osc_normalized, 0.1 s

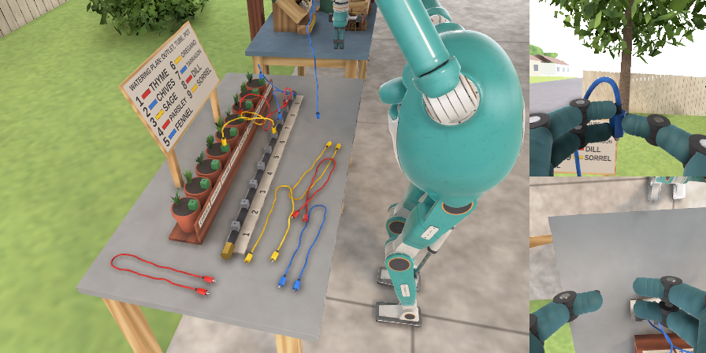R 368 -422 225, -2 1 -100, 1 100 1, 26, tips 0 -22 129, 12 21 130, -12 21 131. L 398 -167 606, 98 -1 18, -1 -100 1, 6, tips 0 12 129, 12 -10 132, -12 -12 132. Base. Camera 196 1203 933, 25 -72 -65, -96 -25 -8

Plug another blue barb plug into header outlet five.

[0.000, 0.000, 0.000, 0.000, 0.000, 0.000, 0.58, 0.000, 0.000, 0.000, 0.000, 0.000, 0.000, 0.000, 0.000, 0.000, 0.022, 0.022, -0.123, 0.006, 0.000, 0.008, 1.00, 0.000, 0.000, 0.000, 0.000, 0.000, 0.000, 0.000, 0.000, 0.000, 0.000, 0.000, 0.000]
